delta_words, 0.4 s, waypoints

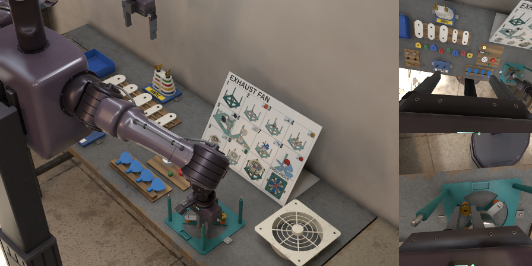R 3 1412 1188, 0 100 0, -68 0 74, 23. L -202 985 1672, 0 100 0, 73 0 -68, 110. Base. Camera 1452, -1 65 76, 100 1 0

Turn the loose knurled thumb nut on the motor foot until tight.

R right 0 cw 4 open 15 L right 0 B500500500
